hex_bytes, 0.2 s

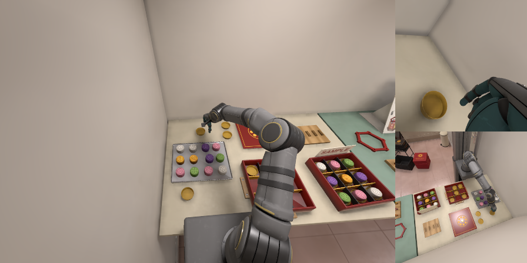R 54 640 623, -1 100 -1, -32 1 95, 41, tips 13 3 104, 13 76 105, 5 37 62. Base. Head -5 48. Camera 732, 0 74 67, 100 0 0

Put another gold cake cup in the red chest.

89893D8F47F17F38797E0800800800800800800800800800800800800800800
